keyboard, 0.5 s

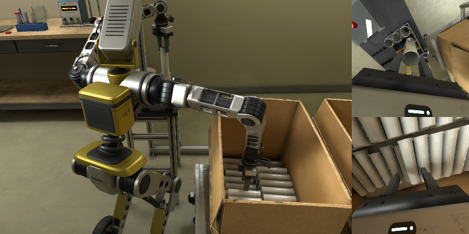R 277 948 969, -8 100 -1, -6 -2 -100, 56. L -83 459 1458, 1 100 1, 68 0 -73, 41. Base. Camera 1483, -2 51 86, 100 4 0

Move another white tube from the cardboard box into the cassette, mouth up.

R> a2 f16 w2 x4 L> x13
